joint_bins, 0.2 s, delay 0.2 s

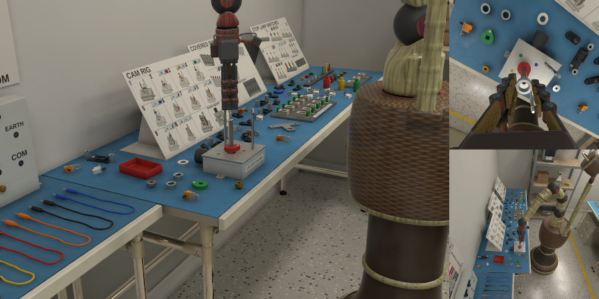R joints -28 13 26 101 0 41 -2, 491 251 212, -1 0 -100, 50 -86 0, 26. Torso joints 281. Base. Camera -137 1559 615, 41 -84 -35, -90 -44 -2

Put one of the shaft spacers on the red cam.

128 134 132 126 128 119 128 34 128 128 128 128
